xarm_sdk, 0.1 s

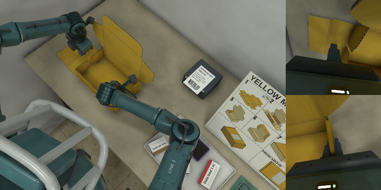R 489 34 26, 51 -19 -84, -28 -96 5, 10. L 551 308 55, 2 8 -100, -30 -95 -8, 0. Base. Camera 63 -200 1072, 39 17 -91, 46 -89 3
right.set_servo_cartesian([488.7, 33.6, 26.2, 176.7, -33.0, -14.2])
right.set_gripper_position(81)
left.set_servo_cartesian([551.3, 307.6, 55.0, -175.5, 0.3, -17.5])
left.set_gripper_position(0)
base.move(0.0, 0.0, 0.0)

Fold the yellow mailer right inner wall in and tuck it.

right.set_servo_cartesian([484.1, 11.2, 23.0, 175.2, -34.5, -13.9])
right.set_gripper_position(68)
left.set_servo_cartesian([551.7, 307.7, 54.4, -175.5, 0.3, -17.5])
left.set_gripper_position(3)
base.move(0.0, -0.1, 0.0)
